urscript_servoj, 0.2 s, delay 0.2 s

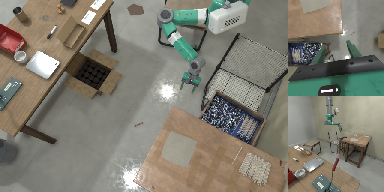R joints 67 90 -100 136 60 -72 -113, 423 4 398, 42 6 -91, 13 -99 0, 66. Torso joints 161. Base. Camera 1057 37 1867, -29 -17 -94, -49 87 0
servoj([1.1717, 1.5695, -1.7407, 2.3664, 1.0493, -1.2568, -1.9786])
rq_move(102)
set_torso([0.161])
set_base([0.000, 0.000, 0.0000])

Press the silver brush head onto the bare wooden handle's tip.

servoj([1.1701, 1.5697, -1.7404, 2.3658, 1.0493, -1.2578, -1.9776])
set_base([-0.001, 0.130, -0.0023])
